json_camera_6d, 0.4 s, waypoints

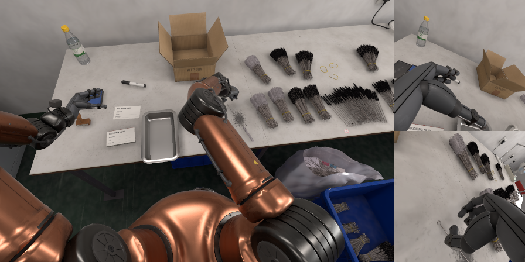R 151 -149 960, 1 50 87, 82 -50 29, 11, tips 14 23 90, 15 56 92, 5 37 63, -8 34 55. L -337 -114 696, 85 -23 48, 50 65 -57, 81, tips 13 10 103, 18 -89 104, 3 -89 105, -11 -90 102. Camera 809, 0 -50 -87
{"right": {"position": [0.151, -0.149, 0.960], "rotation": [-0.579, -0.705, 0.410, 0.815, -0.504, 0.285], "gripper": 0.011, "thumb": [0.014, 0.023, 0.090], "index": [0.015, 0.056, 0.092], "middle": [0.005, 0.037, 0.063], "ring": [-0.008, 0.034, 0.055]}, "left": {"position": [-0.337, -0.114, 0.696], "rotation": [0.184, -0.720, -0.669, 0.500, 0.655, -0.567], "gripper": 0.081, "thumb": [0.013, 0.010, 0.103], "index": [0.018, -0.089, 0.104], "middle": [0.003, -0.089, 0.105], "ring": [-0.011, -0.090, 0.102]}}

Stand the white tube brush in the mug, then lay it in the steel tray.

{"right": {"position": [0.170, -0.105, 0.998], "rotation": [-0.582, -0.703, 0.409, 0.813, -0.508, 0.283], "gripper": 0.011, "thumb": [0.014, 0.023, 0.090], "index": [0.015, 0.056, 0.092], "middle": [0.005, 0.037, 0.063], "ring": [-0.008, 0.034, 0.056]}, "left": {"position": [-0.337, -0.114, 0.696], "rotation": [0.184, -0.720, -0.670, 0.499, 0.655, -0.567], "gripper": 0.081, "thumb": [0.013, 0.010, 0.103], "index": [0.018, -0.089, 0.104], "middle": [0.003, -0.089, 0.105], "ring": [-0.011, -0.090, 0.102]}}
